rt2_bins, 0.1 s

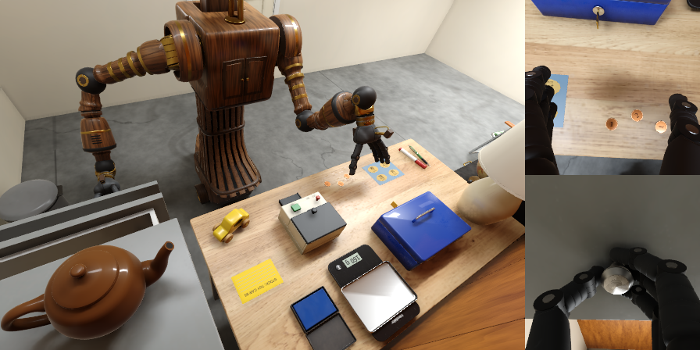R 342 -634 68, 100 -7 0, 7 100 0, 19, tips 0 -17 144, 23 7 142, 0 19 146, -23 9 143. L 697 235 309, 57 0 -82, 0 -100 0, 126, tips 0 76 145, 23 -74 147, 0 -74 147, -23 -74 147. Camera 1033 -451 916, -54 38 -75, 47 88 11

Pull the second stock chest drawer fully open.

0 126 128 128 128 128 128 247 128 128 128 128 128 128 128 128 128 128 128 128 128 128 128 128 128 128 0 128 128 128 128 128 128 128 128 128 128 128 128
